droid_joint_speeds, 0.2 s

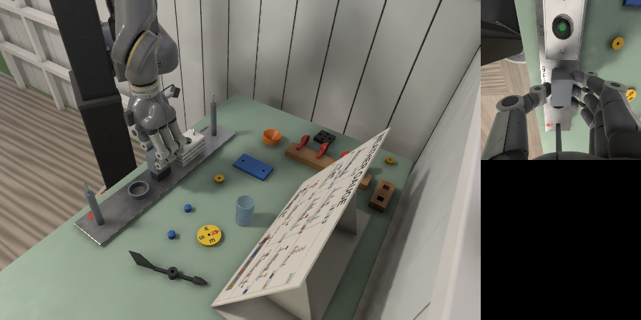R joints 79 19 -24 137 15 28 -66, -5 -368 89, 2 -6 -100, 45 -89 6, 30, tips 0 -27 175, 30 25 178, 0 26 178, -30 26 178. Torso joints 759. Base. Camera -125 -1028 665, 36 64 -68, 89 -45 4

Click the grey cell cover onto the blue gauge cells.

[0.02, 0.02, 0.01, -0.01, 0.02, -0.01, -0.01, 0.90, 0.000, 0.000, 0.000, 0.000, 0.000, 0.000, 0.000, 0.000, 0.000, 0.000, 0.000, 0.000, 0.000, 0.000, 0.000, 0.00]
